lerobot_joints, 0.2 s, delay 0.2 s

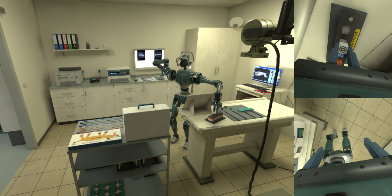R joints 143 41 -102 112 -45 98 -111, 319 -149 429, 0 0 -100, 0 -100 0, 110. L joints 74 78 -83 66 90 -81 -28, 419 608 112, 0 0 -100, -29 -96 0, 23. Torso joints 462. Base. Camera 2185 1033 876, -73 -60 -34, -63 77 -1
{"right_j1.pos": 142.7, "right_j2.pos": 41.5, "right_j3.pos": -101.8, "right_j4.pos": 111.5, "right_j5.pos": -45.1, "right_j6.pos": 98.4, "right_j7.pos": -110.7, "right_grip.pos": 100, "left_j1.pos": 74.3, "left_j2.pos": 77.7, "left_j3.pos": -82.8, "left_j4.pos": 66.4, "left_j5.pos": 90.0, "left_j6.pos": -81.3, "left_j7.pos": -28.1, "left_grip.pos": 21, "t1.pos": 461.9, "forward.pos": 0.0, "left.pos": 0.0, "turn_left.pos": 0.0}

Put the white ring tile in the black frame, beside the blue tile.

{"right_j1.pos": 142.7, "right_j2.pos": 41.5, "right_j3.pos": -101.8, "right_j4.pos": 111.5, "right_j5.pos": -45.1, "right_j6.pos": 98.4, "right_j7.pos": -110.7, "right_grip.pos": 100, "left_j1.pos": 73.1, "left_j2.pos": 77.7, "left_j3.pos": -83.1, "left_j4.pos": 66.3, "left_j5.pos": 90.4, "left_j6.pos": -79.7, "left_j7.pos": -28.3, "left_grip.pos": 14, "t1.pos": 462.0, "forward.pos": 0.0, "left.pos": 0.0, "turn_left.pos": 0.0}
